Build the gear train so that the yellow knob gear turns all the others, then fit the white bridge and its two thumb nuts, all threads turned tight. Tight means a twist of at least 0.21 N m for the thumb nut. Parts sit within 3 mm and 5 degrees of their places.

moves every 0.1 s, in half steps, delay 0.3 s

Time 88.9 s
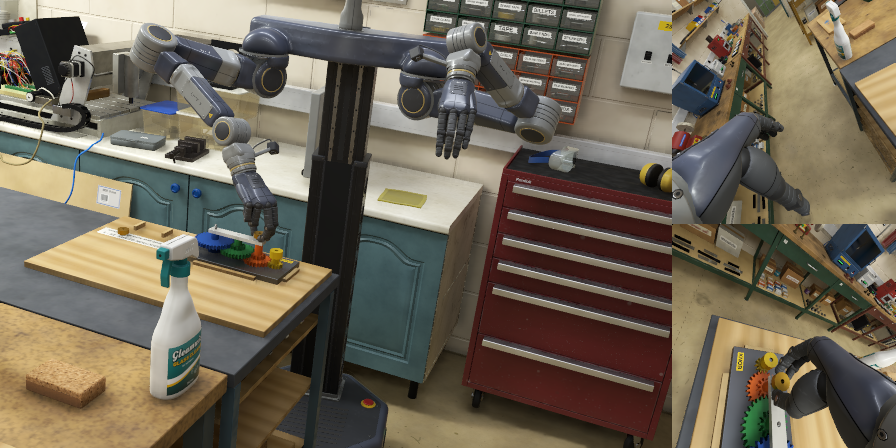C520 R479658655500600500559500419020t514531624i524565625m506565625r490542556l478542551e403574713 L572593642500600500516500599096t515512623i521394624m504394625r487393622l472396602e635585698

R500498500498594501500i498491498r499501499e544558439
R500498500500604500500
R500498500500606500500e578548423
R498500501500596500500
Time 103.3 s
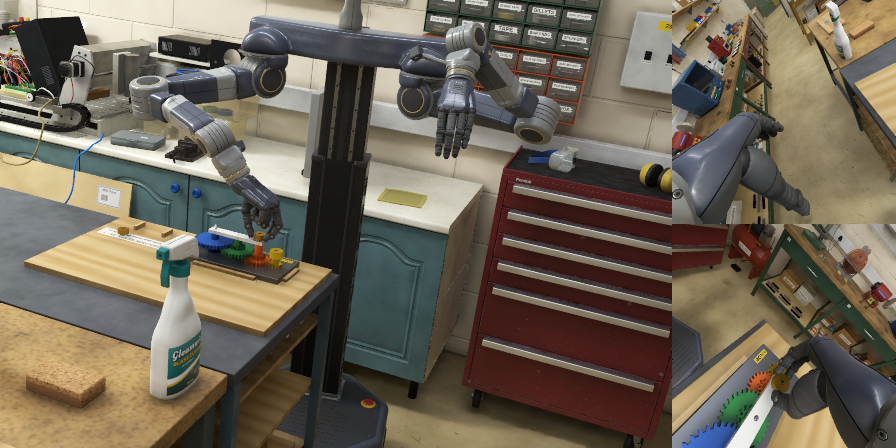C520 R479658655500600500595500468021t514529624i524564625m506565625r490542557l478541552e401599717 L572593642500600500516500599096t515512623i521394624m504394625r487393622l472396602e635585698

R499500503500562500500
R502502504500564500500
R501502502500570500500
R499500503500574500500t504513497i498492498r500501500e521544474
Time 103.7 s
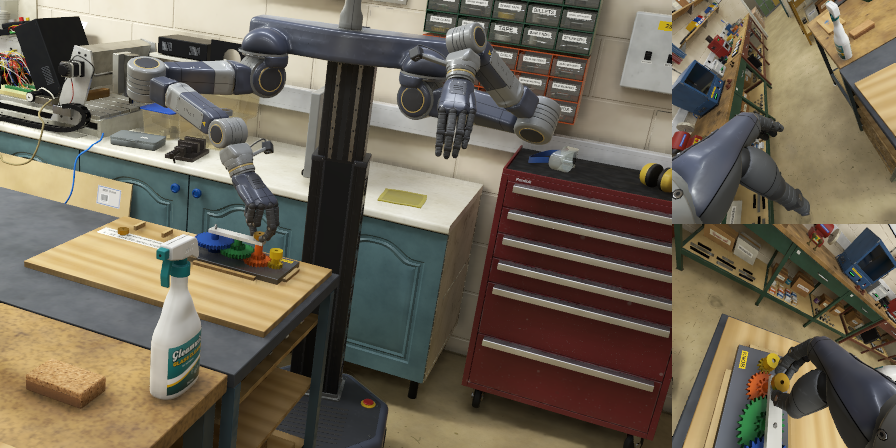C520 R479658655500600500566500425020t514529624i524564625m506565625r490542556l478542551e399590718 L572593642500600500516500599096t515512623i521394624m504394625r487393622l472396602e635585697

R501500502500584500500
R501500502501596502500e553550435
R500500500501604502500
R500500500499606503500e588548420
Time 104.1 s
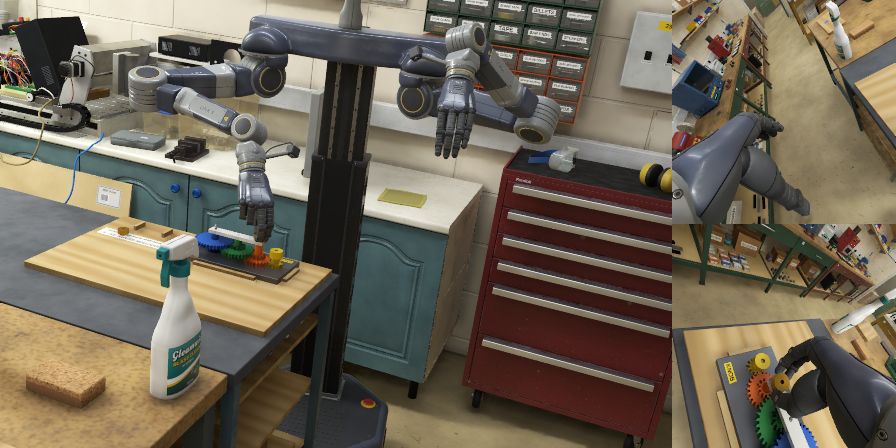C520 R480658655500600500515500401021t515529624i524565626m506565625r490543556l478542551e403599713 L572593642500600500516500599096t515512623i521394624m504394625r487393622l472396602e635585698

R501500502499598503500
R501502502501580502500e573518448
R499500503501554502500e545488461
R499500503501524502500
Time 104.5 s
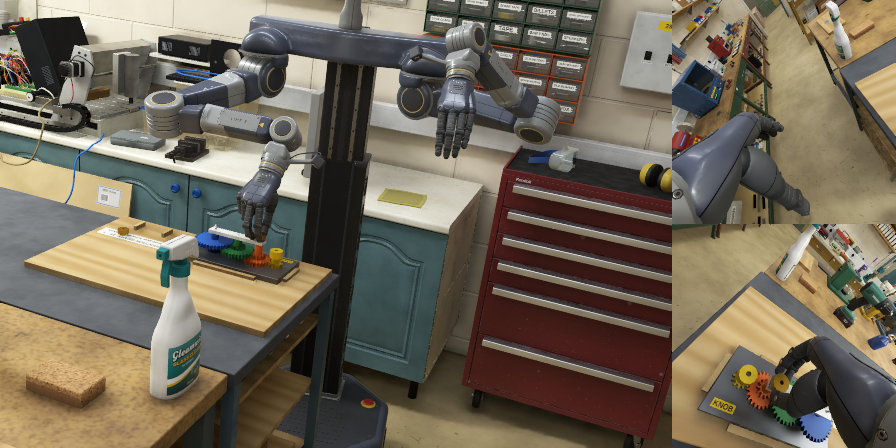C520 R480658655500600500442500419021t515529625i524564626m506564625r490543556l478542551e420609698 L572593642500600500516500599096t515512623i521394624m504394625r487393622l472396602e635585697

hold
hold
hold
R499500503500502500500t501507498i499496499m500497499e503494496
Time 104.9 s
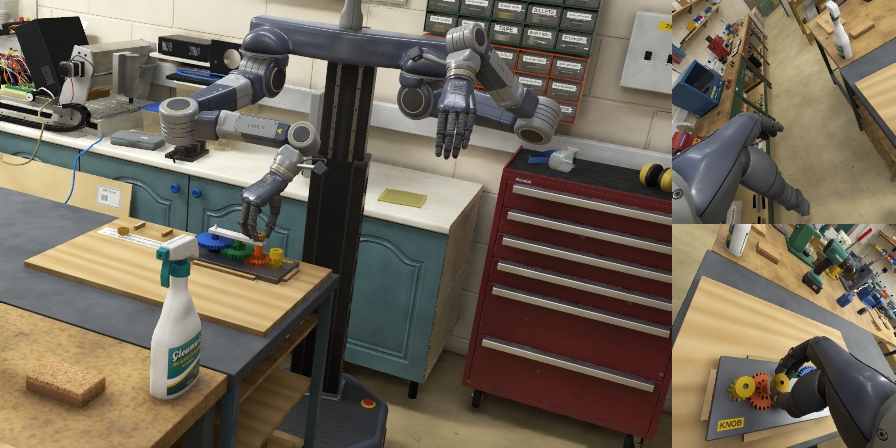C520 R480658655500600500424499435021t515529625i524564626m506564625r490543556l478542551e425608693 L572593642500600500516500599096t515512623i521394624m504394625r487393622l472396602e635585697

R499500503500500500500t499500500i500499500m500499500e500484496
R499500503500486500500t500498500i500501500m500502500e490470498
R499500503502468499500t500498500i500503500m500503500
R499500503502438499500t500497500i500504500m500504500e446466530
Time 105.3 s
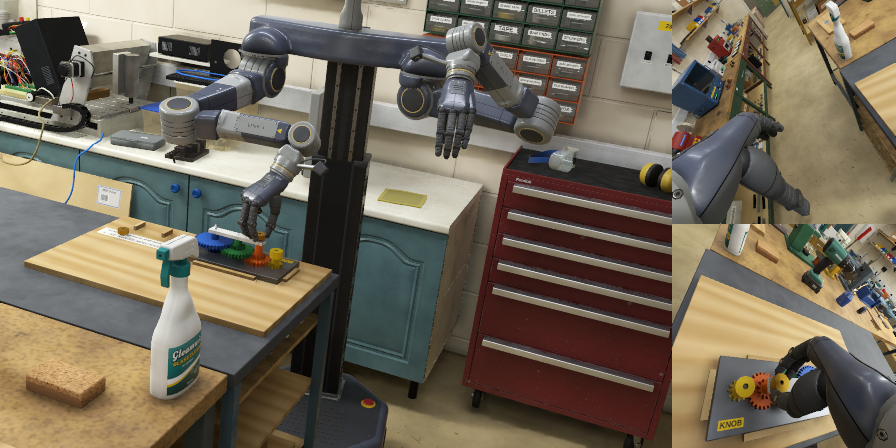C520 R480658655500600500425499434023t515528625i524565626m506565625r490543556l478542551e425606692 L572593642500600500516500599096t515512623i521394624m504394625r487393622l472396602e635585698

R497500504500410500500t500495500i500505500m500505500r500499502l500499501e423470557
R497498504500396500500t500496500r500500504l501497503
R497498504500394500500t500498500m500501500r500499505l501498505e422458579
R497498504499402498500r500499503
